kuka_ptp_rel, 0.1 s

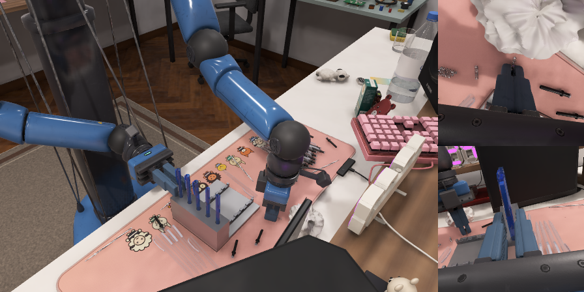R joints -53 -23 94 -101 -60 -68, 410 -90 853, 100 -9 0, -9 -100 0, 15. L joints -18 31 55 2 -87 -138, 576 44 766, -4 -2 -100, 40 -92 0, 4. Torso joints 674. Base. Camera 792 -404 1375, -50 58 -64, 76 65 1

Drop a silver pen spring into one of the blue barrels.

R: PTP_REL {A1 -1.17, A2 -0.61, A3 1.60, A4 1.64, A5 -0.97, A6 -0.74}
L: PTP_REL {A1 0.31, A2 -0.21, A3 1.46, A4 0.87, A5 -1.45, A6 0.24}
L: GRIP(0.0)
